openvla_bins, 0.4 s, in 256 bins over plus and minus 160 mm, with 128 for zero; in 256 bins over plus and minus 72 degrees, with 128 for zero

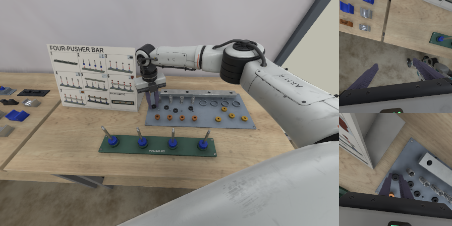R -84 -41 631, -1 64 77, 92 -29 25, 25. L -526 87 218, 0 64 77, 94 -26 22, 128. Base. Head -20 50. Camera 480, 0 -64 -77

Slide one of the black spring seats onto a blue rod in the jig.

111 112 74 128 136 137 0 128 128 128 128 128 128 255 128 128 128 128 128
